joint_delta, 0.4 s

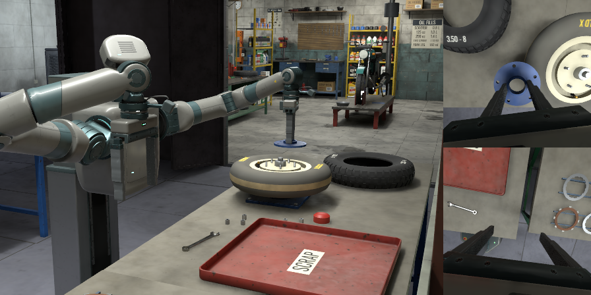R joints 157 76 -129 122 -64 105 -136, 392 -446 1011, 0 0 -100, 0 -100 0, 128. L joints 97 84 -73 99 -85 113 -154, 454 603 950, 0 -1 -100, 15 -99 1, 56. Torso joints 542. Base. Camera 1064 -1474 1354, -40 90 -20, 91 40 0

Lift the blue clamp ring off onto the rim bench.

R500500500500500500500500 L424547464451457394425490 B500500500
